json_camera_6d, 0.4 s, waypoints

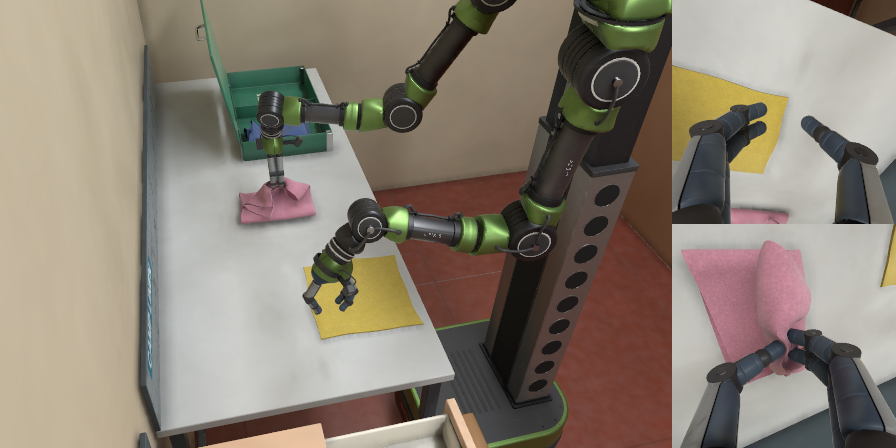R -172 -121 1774, 6 93 38, 19 36 -91, 0, tips 0 -7 141, 12 11 145, -12 11 145. L -14 181 1373, -5 77 63, -92 21 -34, 37, tips 0 28 146, 12 -27 147, -12 -27 147. Base. Camera 1953, 1 -76 -65
{"right": {"position": [-0.172, -0.121, 1.774], "rotation": [0.980, -0.124, 0.158, 0.192, 0.359, -0.913], "gripper": 0.000, "thumb": [0.000, -0.007, 0.141], "index": [0.012, 0.011, 0.145], "middle": [-0.012, 0.011, 0.145]}, "left": {"position": [-0.014, 0.181, 1.373], "rotation": [0.399, 0.596, -0.697, -0.915, 0.214, -0.341], "gripper": 0.037, "thumb": [0.000, 0.028, 0.146], "index": [0.012, -0.027, 0.147], "middle": [-0.012, -0.027, 0.147]}, "base": [0.000, 0.000, 0.000]}

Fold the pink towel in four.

{"right": {"position": [-0.177, -0.119, 1.813], "rotation": [0.981, -0.121, 0.151, 0.180, 0.289, -0.940], "gripper": 0.000, "thumb": [0.000, 0.015, 0.128], "index": [0.012, -0.010, 0.135], "middle": [-0.012, -0.010, 0.135]}, "left": {"position": [-0.014, 0.181, 1.373], "rotation": [0.399, 0.596, -0.697, -0.915, 0.214, -0.341], "gripper": 0.037, "thumb": [0.000, 0.028, 0.146], "index": [0.012, -0.027, 0.147], "middle": [-0.012, -0.026, 0.147]}, "base": [0.000, 0.000, 0.000]}
